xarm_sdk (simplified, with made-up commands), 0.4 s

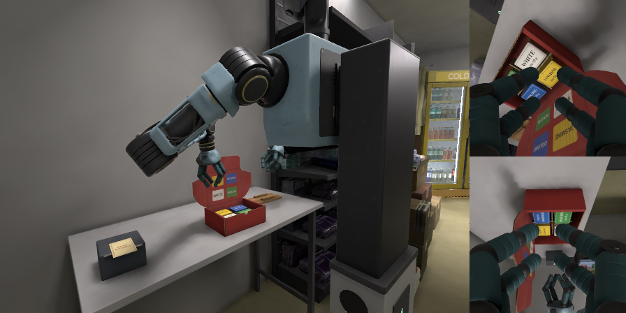R 452 -222 218, 1 58 -82, -100 2 0, 15, tips 19 -16 130, 19 16 130, -19 15 130, -19 -15 130. L 424 112 205, 4 -17 -99, 81 58 -7, 17, tips 19 17 130, 19 -17 129, -19 -16 130, -19 16 129. Base. Camera -292 536 398, 80 -59 -11, -60 -80 -3
right.set_servo_cartesian([452.2, -222.2, 218.2, 179.8, 35.1, -91.1])
right.set_gripper_position(117)
right.move_thumb(18.6, -16.0, 130.0)
right.move_index(18.6, 15.6, 129.9)
right.move_middle(-18.6, 14.8, 129.8)
right.move_ring(-18.6, -15.3, 129.7)
left.set_servo_cartesian([424.0, 112.3, 205.2, -176.1, 9.1, 126.1])
left.set_gripper_position(130)
left.move_thumb(18.6, 16.7, 130.0)
left.move_index(18.6, -16.6, 129.3)
left.move_middle(-18.6, -15.9, 129.6)
left.move_ring(-18.6, 15.9, 129.4)
base.move(0.0, 0.0, 0.0)

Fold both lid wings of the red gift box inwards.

right.set_servo_cartesian([490.0, -195.2, 216.0, 179.8, 35.1, -90.6])
right.set_gripper_position(168)
right.move_thumb(18.5, -19.1, 131.6)
right.move_index(18.6, 19.5, 131.6)
right.move_middle(-18.6, 18.9, 131.6)
right.move_ring(-18.6, -19.1, 131.5)
left.set_servo_cartesian([494.2, 148.8, 236.6, -179.0, 12.0, 96.6])
left.set_gripper_position(165)
left.move_thumb(18.6, 18.7, 131.0)
left.move_index(18.6, -18.6, 131.3)
left.move_middle(-18.6, -19.0, 131.6)
left.move_ring(-18.6, 18.9, 131.4)
base.move(0.2, 0.0, 0.0)
